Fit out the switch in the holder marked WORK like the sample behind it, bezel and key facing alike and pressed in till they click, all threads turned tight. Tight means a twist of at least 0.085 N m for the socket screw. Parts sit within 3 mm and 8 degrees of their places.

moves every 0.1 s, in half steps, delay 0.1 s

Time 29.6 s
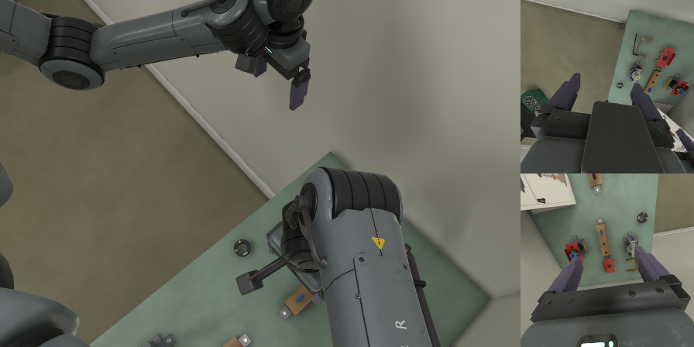C564 R515656279500600500434500575094e521558212 L507642363500600500566500425094e422615358

hold
B498499503
B491496512
B483492525
B475489537
B468485547
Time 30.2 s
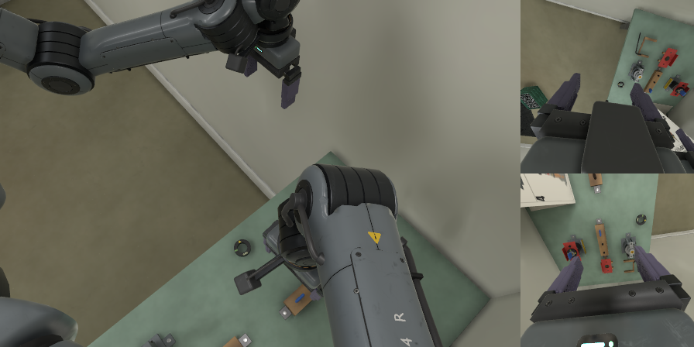C564 R513656280500600500430500572094e523558213 L501642363500600500570500428094e418615355

B461481555
B456479563
B453477569
B451475574
B450474575
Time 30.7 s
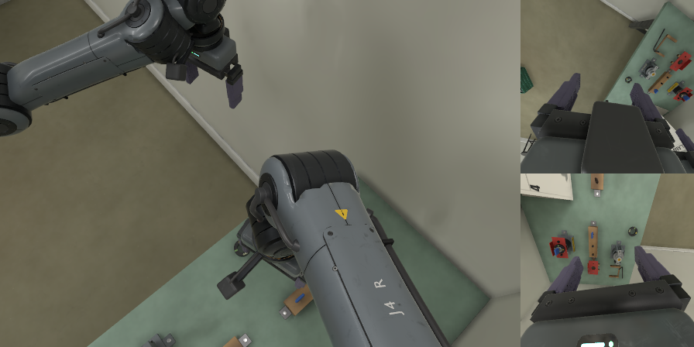C564 R504657283500600500416500554094e529558220 L473642361500600500584500446094e395615335

B449474575
B451475572
B454476568
B458479562
B463482555
